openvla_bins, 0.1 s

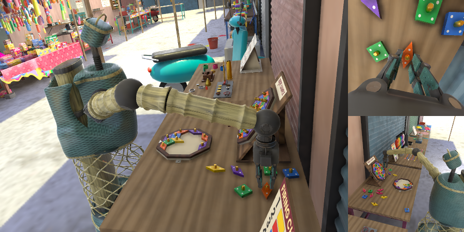R 327 228 965, 14 90 42, 94 1 -33, 26. Base. Camera 707, -15 -90 -41

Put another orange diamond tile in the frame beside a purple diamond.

129 131 130 128 128 128 60 128 128 128
